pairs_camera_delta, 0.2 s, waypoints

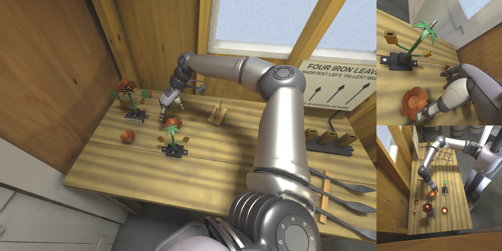R -66 -49 629, 6 60 80, -84 46 -29, 59, tips 13 -9 104, 12 88 104, 5 36 62, -8 34 55. Base. Head -31 53. Camera 1444, 0 -61 -80

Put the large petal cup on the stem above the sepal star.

position x=-1 y=+9 z=+41 rotation rx=-0.8 ry=-5.2 rz=-2.7 grip=-1 thumb thumb_x=+0 thumb_y=+0 thumb_z=+0 index index_x=+0 index_y=-1 index_z=+0 middle middle_x=+0 middle_y=+0 middle_z=+0 ring ring_x=+0 ring_y=+0 ring_z=-1 | base forward=+0 left=+0 turn_left=+0.0
